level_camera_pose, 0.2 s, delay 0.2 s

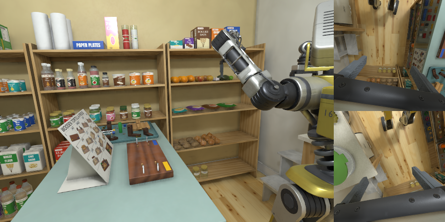R 749 96 969, 0 100 0, -100 0 -5, 110. L 387 13 1053, 0 100 0, -100 0 -5, 110. Base. Camera 439, -1 20 98, 100 4 0
R687524492500600500400500495110 L597503513500600500400500495110 B500500500

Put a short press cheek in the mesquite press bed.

L596503513 B626514626
